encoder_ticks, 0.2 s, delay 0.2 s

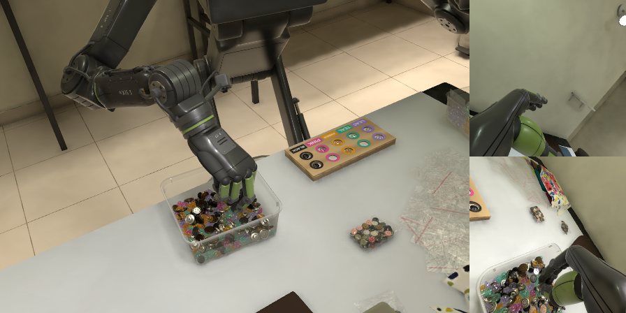R joints 34 42 -33 106 49 -72 -5, 512 -213 56, 8 -11 -99, 78 63 0, 0, tips 16 39 124, 23 51 125, 7 54 126, -10 41 58, -22 41 53. L joints 38 39 -16 120 46 -44 89, 544 131 390, 38 -92 -12, -91 -35 -22, 96, tips 15 12 123, 21 -106 124, 4 -106 125, -13 -107 122, -28 -104 102. Torso joints 341. Camera 1066 -311 602, -77 15 -62, 26 96 -9
2432,2529,1676,3252,2609,1231,1996,0,16,39,124,23,51,125,7,54,126,-10,41,58,-22,41,53,2486,2487,1869,3411,2575,1545,3057,96,15,12,123,21,-106,124,4,-106,125,-13,-107,122,-28,-104,102,341

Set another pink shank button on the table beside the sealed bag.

2454,2533,1714,3223,2616,1196,2071,23,15,26,125,24,67,126,7,68,125,-10,40,62,-21,39,59,2486,2487,1869,3411,2575,1545,3057,96,15,12,123,21,-106,124,4,-106,125,-13,-107,122,-28,-104,102,341
